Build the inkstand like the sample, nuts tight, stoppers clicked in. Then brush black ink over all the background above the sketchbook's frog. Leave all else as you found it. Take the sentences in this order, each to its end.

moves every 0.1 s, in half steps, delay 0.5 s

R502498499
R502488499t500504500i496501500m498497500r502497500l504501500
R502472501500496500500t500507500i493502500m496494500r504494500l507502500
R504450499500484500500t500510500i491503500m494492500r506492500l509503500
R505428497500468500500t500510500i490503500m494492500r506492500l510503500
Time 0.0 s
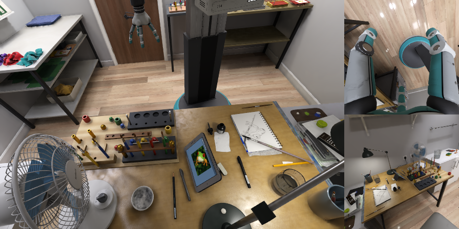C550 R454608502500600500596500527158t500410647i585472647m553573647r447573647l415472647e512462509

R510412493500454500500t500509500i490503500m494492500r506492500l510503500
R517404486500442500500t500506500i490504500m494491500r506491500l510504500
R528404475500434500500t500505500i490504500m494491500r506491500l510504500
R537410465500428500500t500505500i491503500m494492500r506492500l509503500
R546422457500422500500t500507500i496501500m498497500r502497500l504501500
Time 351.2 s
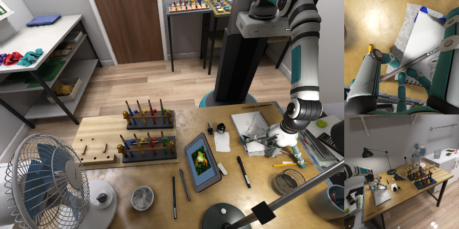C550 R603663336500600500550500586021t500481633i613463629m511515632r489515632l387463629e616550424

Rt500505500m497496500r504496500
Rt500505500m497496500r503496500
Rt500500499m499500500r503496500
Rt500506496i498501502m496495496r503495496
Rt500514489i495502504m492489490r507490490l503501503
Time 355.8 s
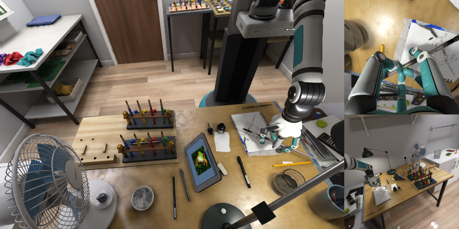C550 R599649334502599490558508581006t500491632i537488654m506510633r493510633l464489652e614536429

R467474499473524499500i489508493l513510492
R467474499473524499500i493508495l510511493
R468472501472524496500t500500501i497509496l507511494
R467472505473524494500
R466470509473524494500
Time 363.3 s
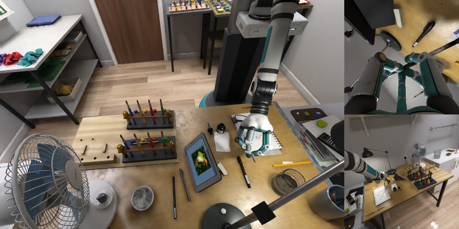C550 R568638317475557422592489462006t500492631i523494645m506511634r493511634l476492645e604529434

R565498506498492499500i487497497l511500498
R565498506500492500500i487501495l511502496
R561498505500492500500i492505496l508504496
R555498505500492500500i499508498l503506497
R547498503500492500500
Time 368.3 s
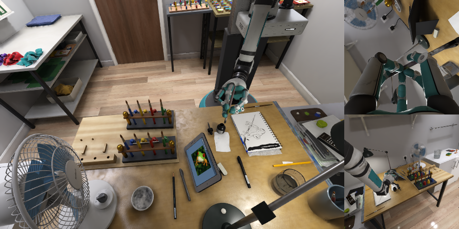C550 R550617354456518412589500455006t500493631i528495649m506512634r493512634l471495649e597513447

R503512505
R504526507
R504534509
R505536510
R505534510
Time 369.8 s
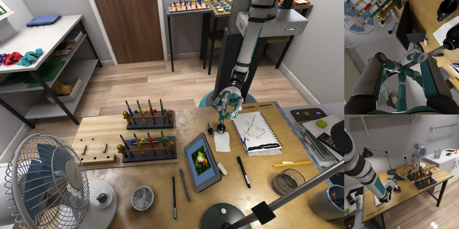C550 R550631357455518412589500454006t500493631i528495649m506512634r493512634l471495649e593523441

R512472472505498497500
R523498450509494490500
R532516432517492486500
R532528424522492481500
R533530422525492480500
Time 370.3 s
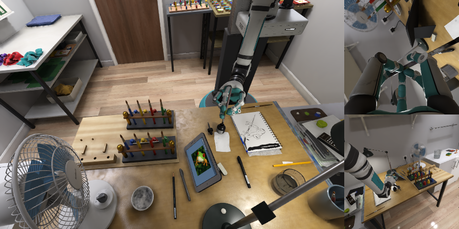C550 R549620354455518412589500454006t500493631i528495649m506512634r493512634l471495649e595516445

R533532420526494481500
R536534419526494481500
R538536426523494484500
R535536437517496486500
R526532462509498492500
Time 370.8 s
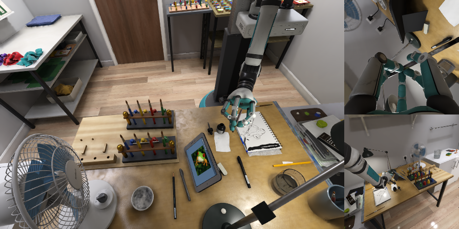C550 R556623337463535414591495459006t500493631i528495649m506512634r493512634l471495649e600515443

R513526485503498497500
R506518495
R501512502
R499506510
R501502519
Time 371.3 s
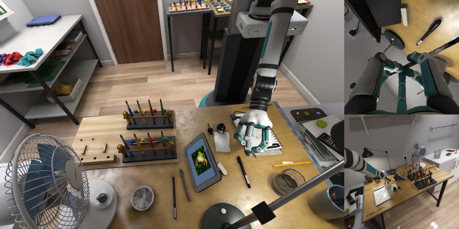C550 R566635317474557422592489462006t500493631i528495649m506512634r493512634l471495649e604525436

R514500517
R531500509500496500500
R546500505500494500500
R553498503500492500500
R561498505498492499500
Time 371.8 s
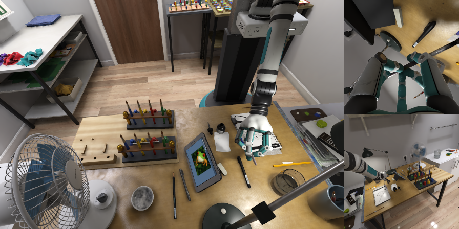C550 R567639317475557422592489462006t500493631i528496648m506512634r493512634l470494649e604529434

R563498506498492499500
R565498504498490501500
R565500504499490502500
R561500505500492500500
R555498503499492498500
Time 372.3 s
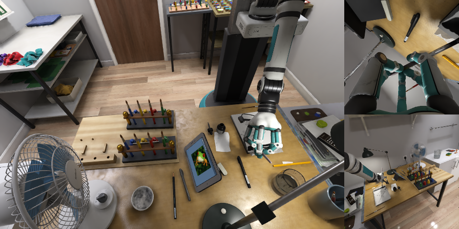C550 R578639319479558421594489467006t500493631i528495648m506512634r493512634l470494649e608527434

R549498504498492499500
R539498503498494499500
R523500494
R507500483
R502498478500498500500
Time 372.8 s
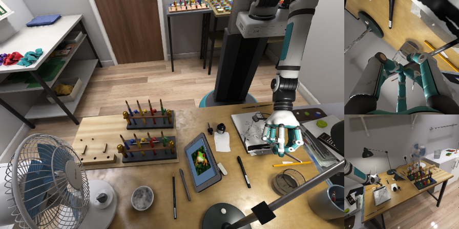C550 R596639320486558420596489475006t500493631i527495648m506512634r493512634l470495649e615524434

R500498479
R482498489498502499500
R464498496498506499500
R451498496498508501500
R445498497498508501500
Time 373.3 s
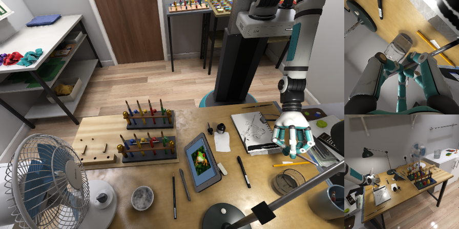C550 R604639317489558419597489479006t500493631i527495648m506512633r493512634l470494649e619524433

R440498497500508500500
R434498498500508500500
R434498498498508501500
R434498498498510501500
R438498499500510500500
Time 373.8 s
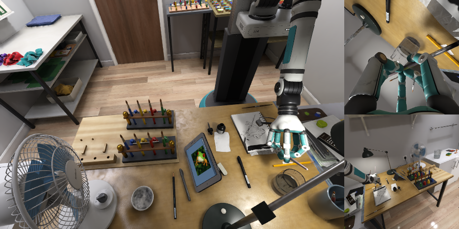C550 R596639314486557419596489475006t500493631i528497648m506512634r493512634l471494649e616527432

R444498498500508500500
R451498498499506502500
R461496499499504502500
R479488500500502500500
R493482502
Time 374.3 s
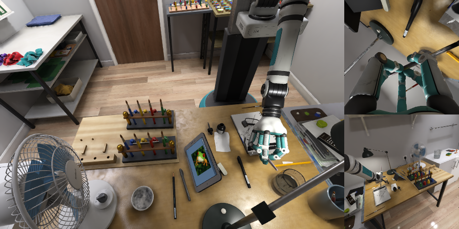C550 R578639313479557421594488467006t500493631i528496648m506512634r493512634l471494649e609530432

R496474505
R494470515498502501500
R483464537494504505500
R473460557489504509500
R466460574482504513500
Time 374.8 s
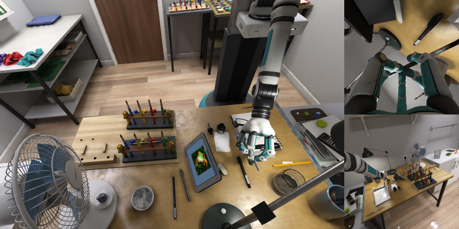C550 R568638312476558422592489463006t500493631i528496648m506512634r493512634l471494649e604532432

R466462582477504516500
R468464582476504518500
R470468583476506518500
R470470583476508518500
R468472580478508519500
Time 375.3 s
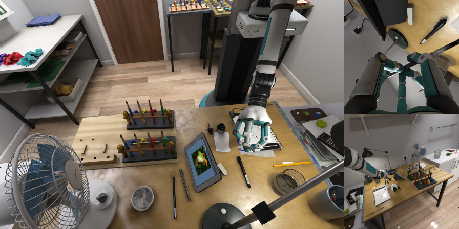C550 R563629322471551419592491462006t500493631i528496648m506512634r493512634l471494649e604523437

R470480568483508514500
R474492553489506509500
R482506532494504505500
R491516516
R496512505
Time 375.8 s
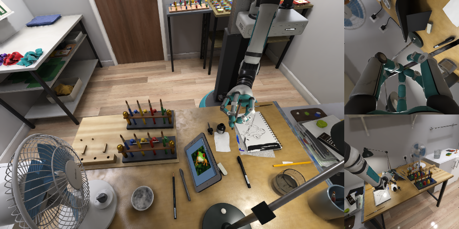C550 R554619344460526412591498458006t500493631i528496648m506512634r493512634l471494649e600514445

hold
hold
R499498502500502500500
hold
hold
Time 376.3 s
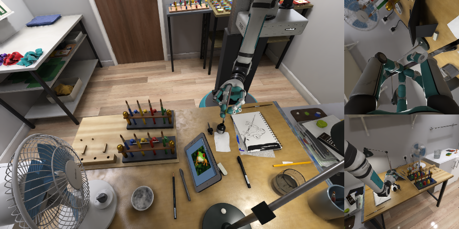C550 R549619354455518412589500455006t500493631i528496648m506512634r493512634l471494649e595515446

R499500498
R498506493
R501518498
R502528507
R503530511498500501500
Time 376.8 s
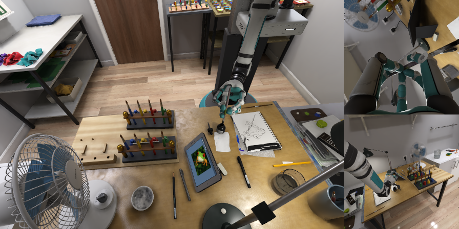C550 R548620354454518413589500454006t500493631i528496648m506512634r493512634l471494649e595515446

R505532512
R505530510
R504524507
R503514505
hold
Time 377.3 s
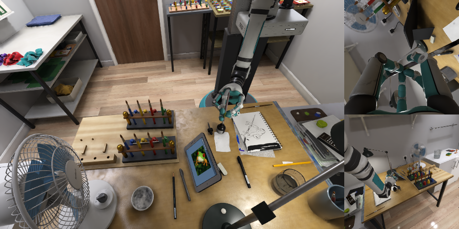C550 R548625354454518413589500454006t500493631i528496648m506512634r493512634l471494649e594518444

hold
R501496502
R498482499
R497466495
R496450493
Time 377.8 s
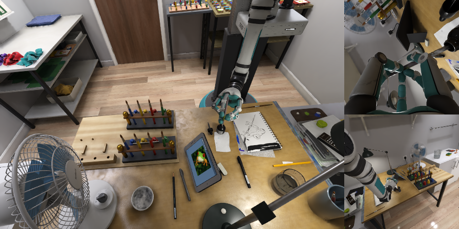C550 R549631356454517413589500454006t500493631i528496648m506512634r493512634l471494649e593524441

R495444488
R502454480502498499500
R511472470506496495500
R523496448509494490500
R531518428517492486500
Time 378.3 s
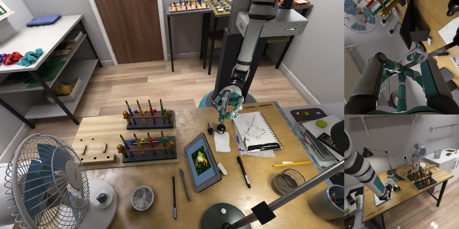C550 R549626355454517413589500454006t500493631i528496648m506512634r493512634l471494649e594522442

R534530418522492481500
R533532416525492480500
R535532414526492481500
R537536417526494481500
R537536421523496484500
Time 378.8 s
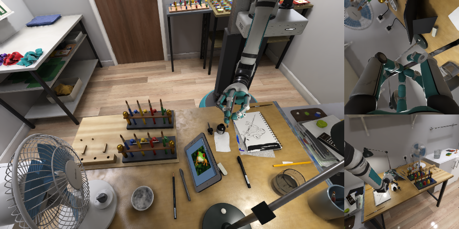C550 R552620344459524412590498457006t500493631i528496648m506512634r493512634l471494649e598515445

R536536433518496487500
R526532460509496492500
R513526483
R506518495
R502512501
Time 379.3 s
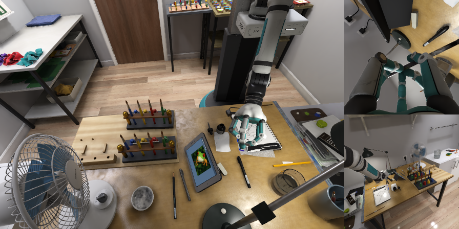C550 R562631320471551419592491461006t500493631i528496648m506512634r493512634l471494649e602523438

R501506502
R506502502501498498500
R516498503
R528496504500496500500
R538496505499494502500
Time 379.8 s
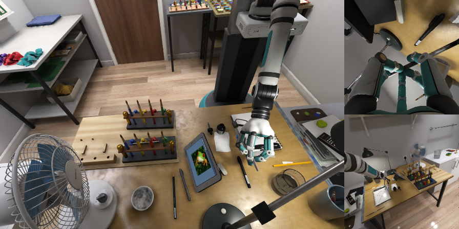C550 R567639312475557422592489463006t500493631i528496648m506512634r493512634l471494649e604533432

R542500506500494500500
R546498505500494500500
R544498505500494500500
R541498503500494500500
R532498505
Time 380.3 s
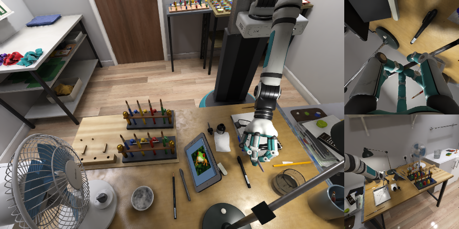C550 R572640312477557421593489465006t500493631i528496648m506512634r493512634l471494649e606532432

R507498510
R489498516
R499498512
R517498507500498500500
R532498503500496500500
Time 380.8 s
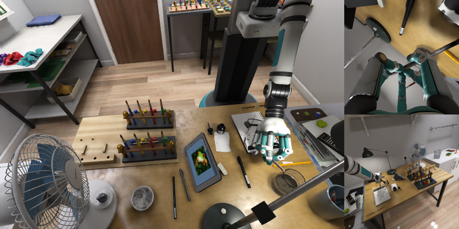C550 R584640313481557420595489470006t500493631i528496648m506512634r493512634l471494649e610530432

R539498503500494500500
R543498504500492500500
R544498506500494500500
R543498504500494500500
R541498503500494500500
